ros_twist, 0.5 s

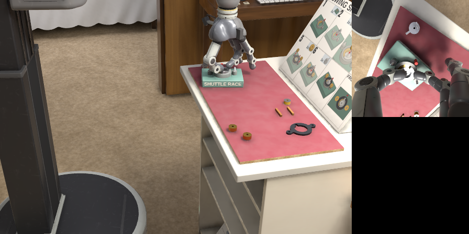R 572 3 50, 1 0 -100, 80 60 1, 16, tips 0 -22 158, 30 95 176, 0 17 160, -30 95 176. Base. Camera 386 -1414 717, 2 86 -51, 100 -2 -1

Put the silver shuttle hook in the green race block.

twist: {linear: {x: 0.000, y: 0.000, z: 0.000}, angular: {x: 0.00, y: 0.00, z: 0.00}}
gripper: {position: 0.024}
thumb: {thumb_x: 0.000, thumb_y: -0.020, thumb_z: 0.005}
index: {index_x: 0.000, index_y: 0.000, index_z: 0.000}
middle: {middle_x: 0.000, middle_y: 0.028, middle_z: 0.010}
ring: {ring_x: 0.000, ring_y: 0.000, ring_z: 0.000}
cmd_vel: {linear: {x: 0.000, y: 0.000}, angular: {z: 0.000}}
